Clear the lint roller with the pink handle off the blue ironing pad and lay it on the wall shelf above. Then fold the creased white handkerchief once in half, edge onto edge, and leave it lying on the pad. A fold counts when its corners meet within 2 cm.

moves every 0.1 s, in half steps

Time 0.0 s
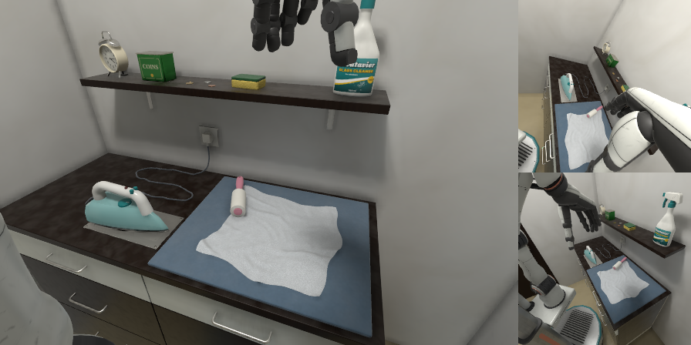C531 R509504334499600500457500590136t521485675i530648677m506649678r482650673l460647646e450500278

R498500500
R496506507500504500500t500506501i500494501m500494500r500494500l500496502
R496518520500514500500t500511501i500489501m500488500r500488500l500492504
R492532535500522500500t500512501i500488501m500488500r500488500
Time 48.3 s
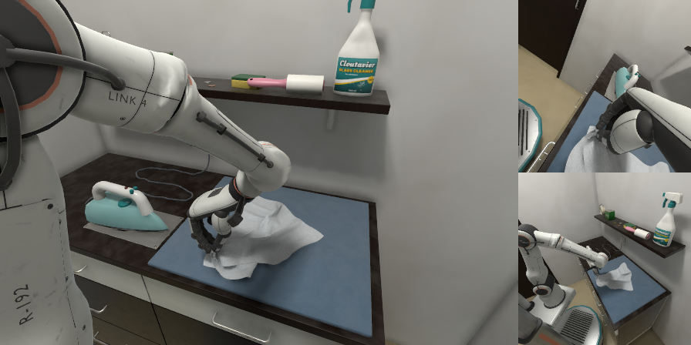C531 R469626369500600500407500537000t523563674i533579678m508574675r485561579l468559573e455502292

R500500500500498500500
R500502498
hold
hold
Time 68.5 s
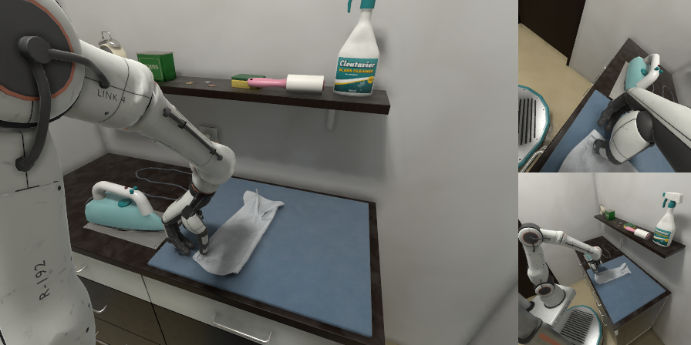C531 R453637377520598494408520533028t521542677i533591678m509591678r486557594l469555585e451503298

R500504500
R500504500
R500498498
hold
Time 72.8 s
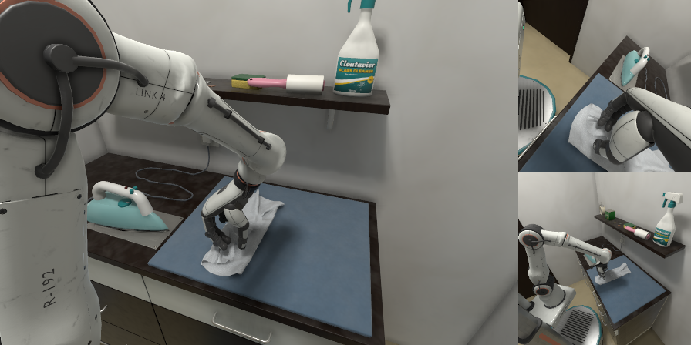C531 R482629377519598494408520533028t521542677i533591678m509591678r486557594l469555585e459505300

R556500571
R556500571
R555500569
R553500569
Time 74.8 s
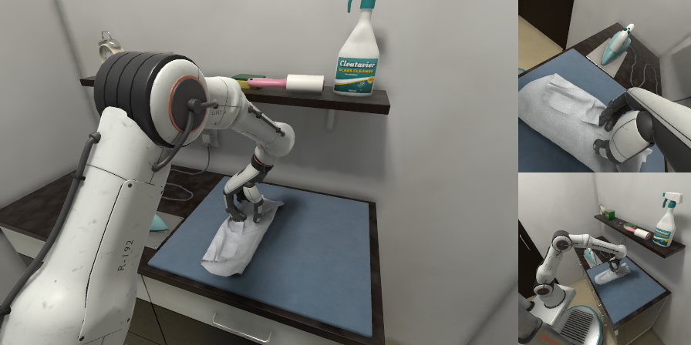C531 R489636409520598493408521533028t521542677i533591678m509591678r486557594l469555585e469519325

R472498508
R474498507
R485498503
hold
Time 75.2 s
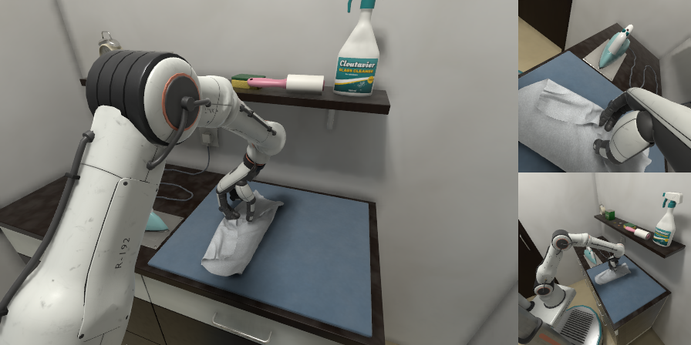C531 R484636411520598493408521533028t521542677i533591678m509591678r486557594l469555585e467519326

R500498498
hold
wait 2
R489498502
R478500506
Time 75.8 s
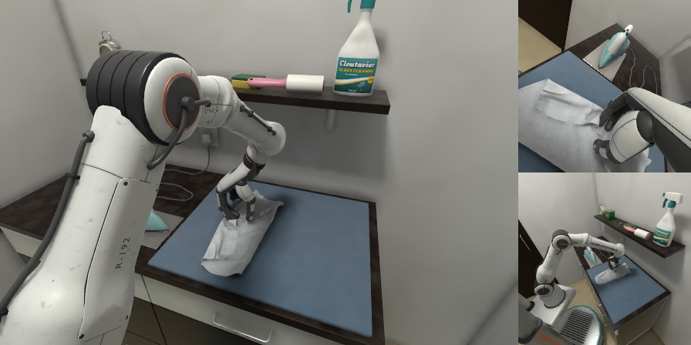C531 R484636411520598493408521533028t521542677i533591678m509591678r486557594l469555585e467519326

R472500508
R472498506
R472498506
R474498507
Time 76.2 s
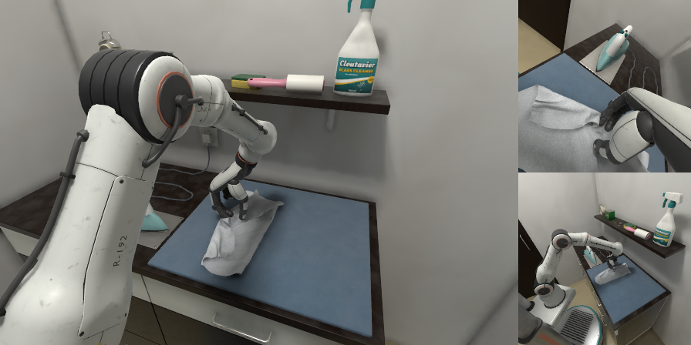C531 R478636413520598493408521533028t521542677i533591678m509591678r486557594l469555585e464519327

R474500507
R474498507
R476498505
R478498506
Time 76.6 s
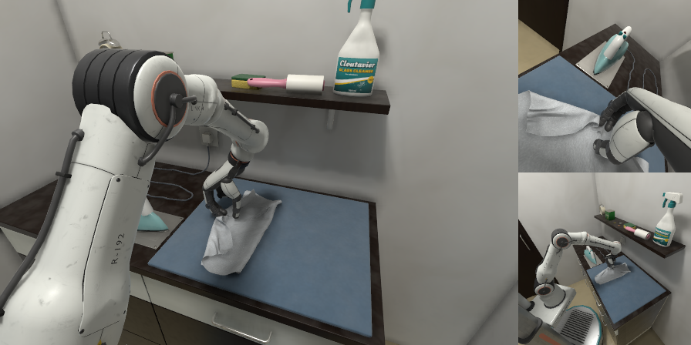C531 R473636415520598493408521533028t521542677i533591678m509591678r486557594l469555585e462519327

R485500501
R494498499
hold
R500498498
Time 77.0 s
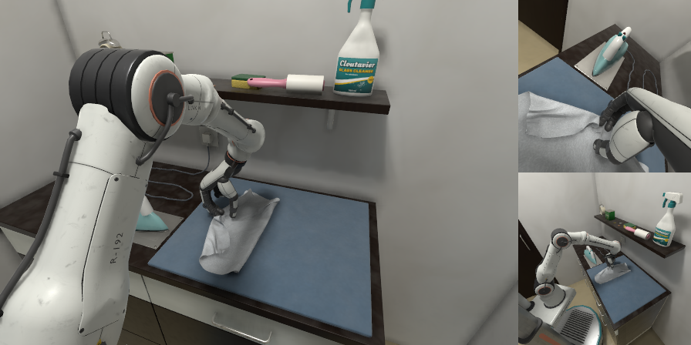C531 R471636415520598493408521533028t521542677i533591678m509591678r486557594l469555585e462519328

hold
R500486498
R501466496
R505462478
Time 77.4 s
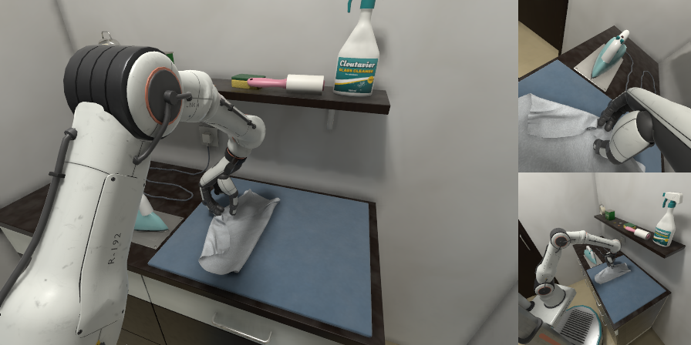C531 R471632415520598493408521533028t521542677i533591678m509591678r486557594l469555585e461518326

R512474455
R519486430
R524492415
R528496408
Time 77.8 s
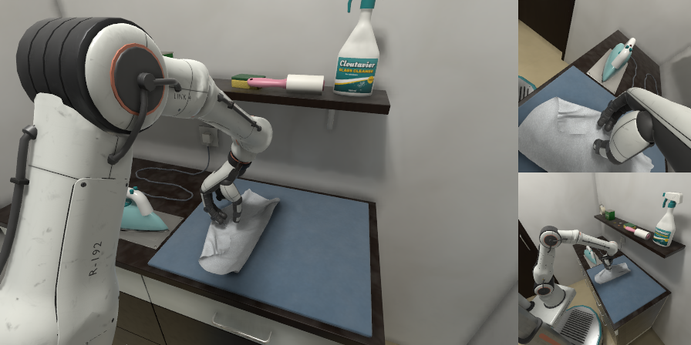C531 R475630400520598494408521533028t521542677i533591678m509591678r486557594l469555585e461511316

R529498404
R525498411
R521500421
R516510444
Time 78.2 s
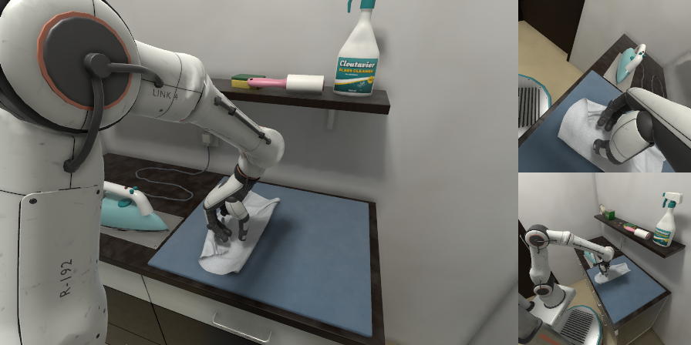C531 R481630382520598495408520533028t521542677i533591678m509591678r486557594l469555585e459506304

R508520471
R502526490
R500528498
R490520498
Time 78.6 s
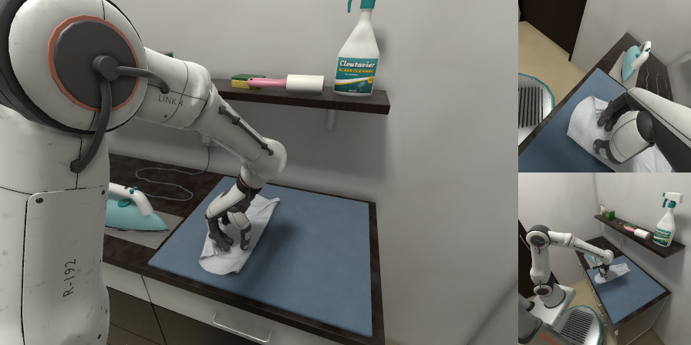C531 R481636380519598493408521533028t521542677i533591678m509591678r486557594l469555585e460506304

R478508499
R469498500
R469498500
R469498500
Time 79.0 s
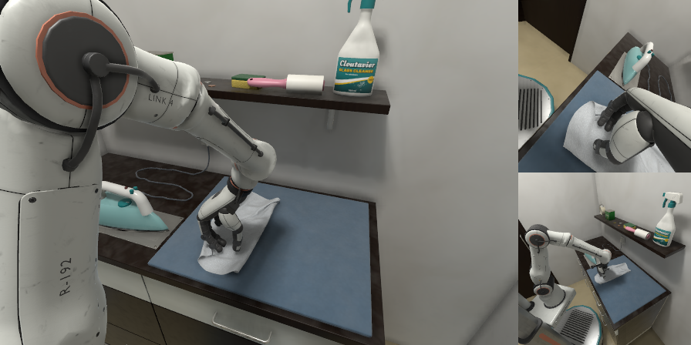C531 R476636380520598493408521533028t521542677i533591678m509591678r486557594l469555585e459506304

R469498502
R469498502
R469500500
R469500500
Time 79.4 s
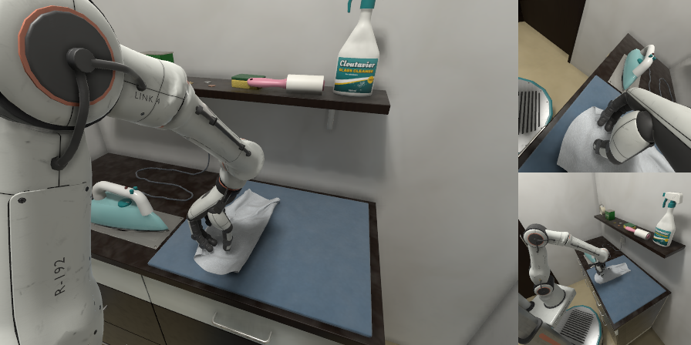C531 R469636380520598493408521533028t521542677i533591678m509591678r486557594l469555585e456505303

R469500500
R469498500
R471498500
R469500500
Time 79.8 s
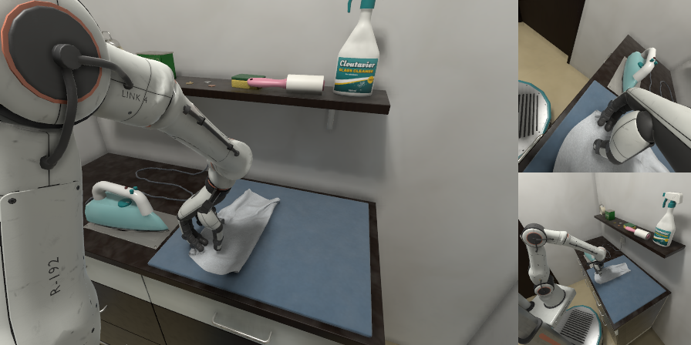C531 R462636380520598493408521533028t521542677i533591678m509591678r486557594l469555585e454504302

R469500500
R469500500
R471500500
R472500498
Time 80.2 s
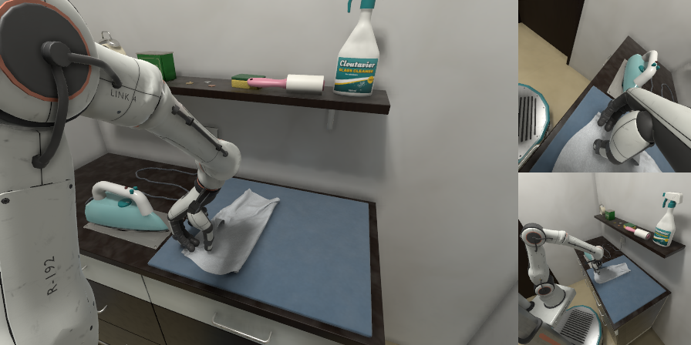C531 R456637380520598493408521533028t521542677i533591678m509591678r486557594l469555585e452504301

R472498498
R480498498
hold
hold
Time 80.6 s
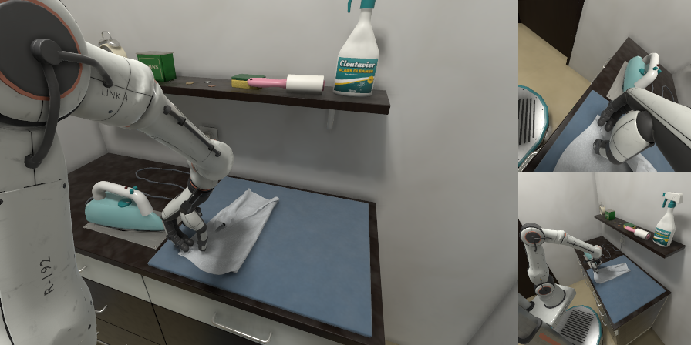C531 R452636380520598493408521533028t521542677i533591678m509591678r486557594l469555585e451504300

R502496500
R502480500
R509466498
R532468493
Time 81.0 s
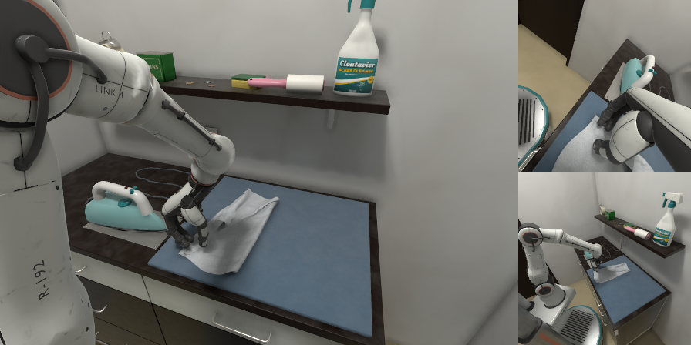C531 R454632380520598493408521533028t521542677i533591678m509591678r486557594l469555585e450503298

R560482486
R577494484
R579500484
R555510489
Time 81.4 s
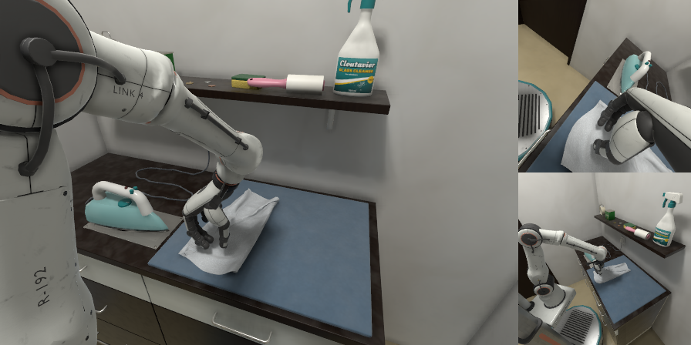C531 R469631377519598494408520533028t521542677i533591678m509591678r486557594l469555585e454503297

R530522492
R513528497
R507526497
R511514494
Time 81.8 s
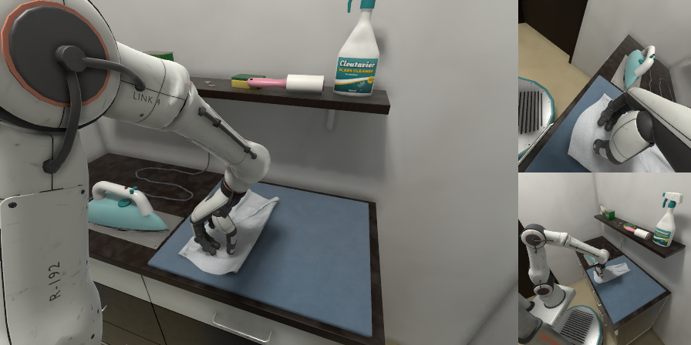C531 R472636376519598493408521533028t521542677i533591678m509591678r486557594l469555585e456504301

R522504490
R529500488
R529500488
R529498488
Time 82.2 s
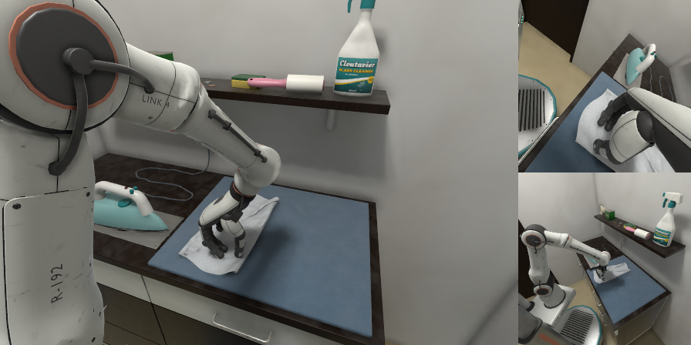C531 R479636374519598493408520533028t521542677i533591678m509591678r486557594l469555585e458505301

R529498490
R531500490
R529500488
R530498486
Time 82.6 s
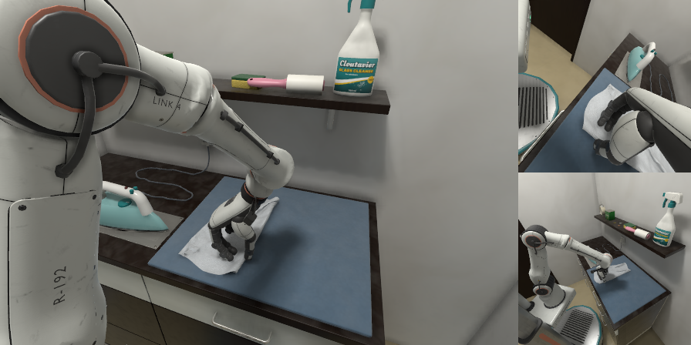C531 R485636372519598494408520533028t521542677i533591678m509591678r486557594l469555585e460505301

R529498488
R529500490
R524500491
R514500493
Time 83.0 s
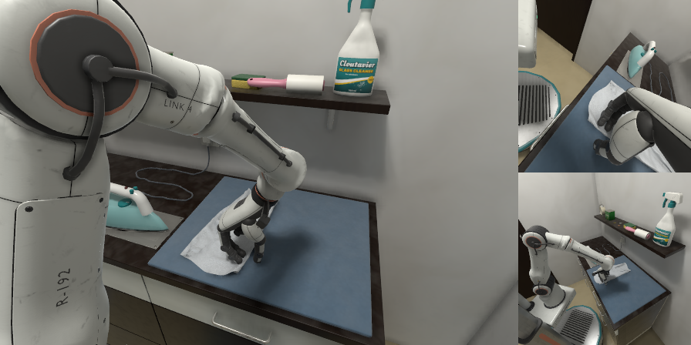C531 R491636370519598494408520533028t521542677i533591678m509591678r486557594l469555585e463506301

hold
hold
hold
R493480503
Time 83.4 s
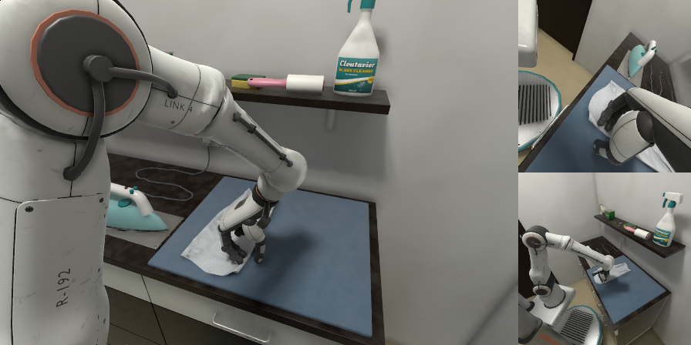C531 R491636370519598493408521533028t521542677i533591678m509591678r486557594l469555585e463506301

R484466507
R458474516
R433494525
R426500529
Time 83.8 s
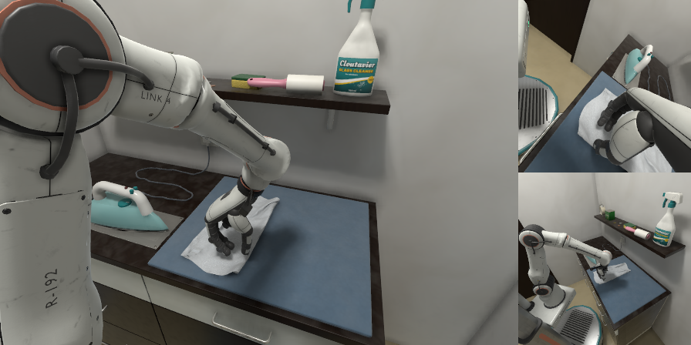C531 R481632374520598493408521533028t521542677i533591678m509591678r486557594l469555585e458504299

R433502529
R449506520
R469514512
R487520503
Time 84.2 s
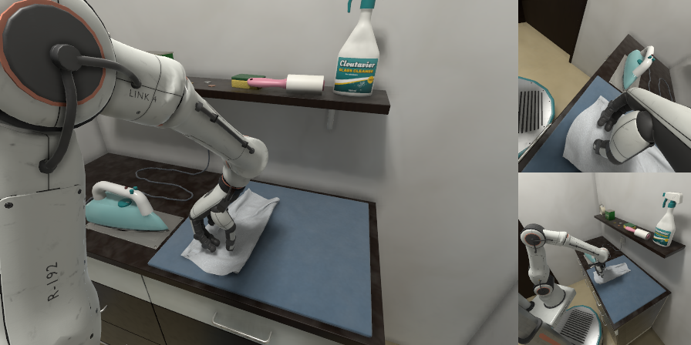C531 R472634378521598493408522533028t521542677i533591678m509591678r486557594l469555585e456504301

R496520499
R500512498
hold
hold
R498500500
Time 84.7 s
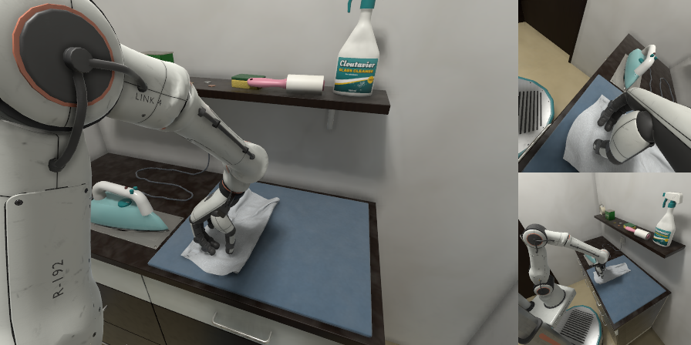C531 R471637378520598493408521533028t521542677i533591678m509591678r486557594l469555585e457505302

hold
hold
hold
R500500500
R500502500i501500501
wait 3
R500500498i500502500
R503498497
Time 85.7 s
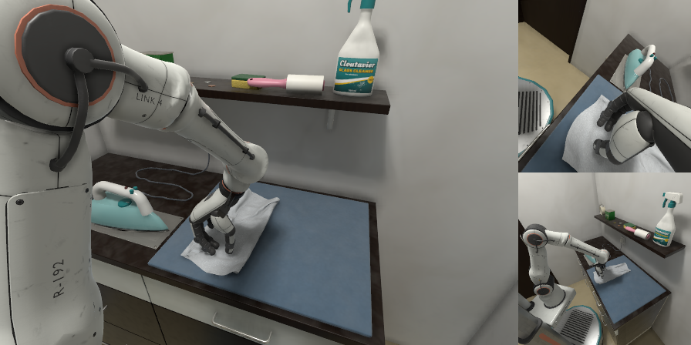C531 R471637378519598493408521533027t521542677i534590678m509591678r486557594l469555585e457505302

R511498494
R520498492
R525498489
R525500489
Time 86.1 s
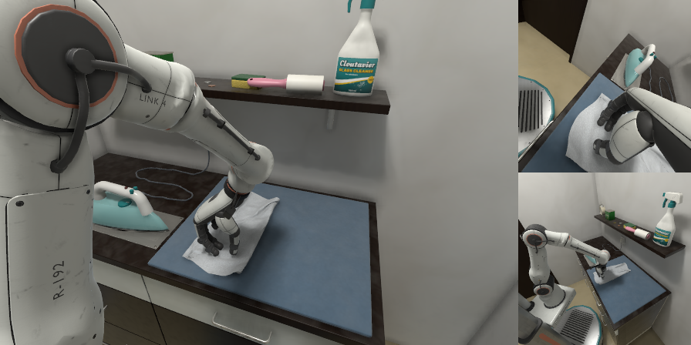C531 R475637376519598493408520533028t521542677i534592678m509591678r486557594l469555585e458505302

R524500491i500499500
R524500491
R522500490
R521500490
